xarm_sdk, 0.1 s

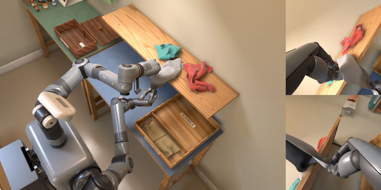R 619 129 1128, 90 27 35, 29 -96 0, 0, tips 16 38 124, 24 48 124, 6 48 125, -13 47 121. L 596 120 1306, 43 31 -85, -90 22 -38, 0, tips 13 -37 124, 24 -50 125, 6 -51 125, -13 -47 121. Base. Camera 52 -475 2259, 36 44 -82, 82 -57 5
right.set_servo_cartesian([619.4, 128.6, 1127.7, -0.1, -69.7, -163.1])
right.set_gripper_position(0)
right.move_thumb(16.0, 37.6, 123.8)
right.move_index(23.6, 48.2, 124.2)
right.move_middle(5.6, 48.4, 125.3)
right.move_ring(-12.6, 47.4, 121.1)
left.set_servo_cartesian([595.6, 119.8, 1306.3, -156.0, 22.1, -94.5])
left.set_gripper_position(0)
left.move_thumb(13.4, -37.2, 123.9)
left.move_index(23.7, -49.8, 124.7)
left.move_middle(5.6, -51.4, 125.0)
left.move_ring(-12.6, -47.3, 121.3)
base.move(0.0, 0.0, 0.0)

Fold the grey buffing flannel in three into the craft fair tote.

right.set_servo_cartesian([619.0, 129.7, 1127.7, -0.1, -69.7, -163.0])
right.move_thumb(21.3, 70.9, 107.3)
right.move_index(21.6, 29.0, 114.4)
right.move_middle(5.6, 37.8, 118.5)
right.move_ring(-12.7, 47.4, 121.1)
left.set_servo_cartesian([595.1, 120.8, 1305.7, -156.0, 22.1, -94.2])
left.move_thumb(20.2, -65.6, 112.4)
left.move_index(21.8, -32.5, 117.3)
left.move_middle(5.6, -43.1, 120.9)
left.move_ring(-12.2, -48.1, 121.3)
base.move(-0.2, 0.0, 0.0)
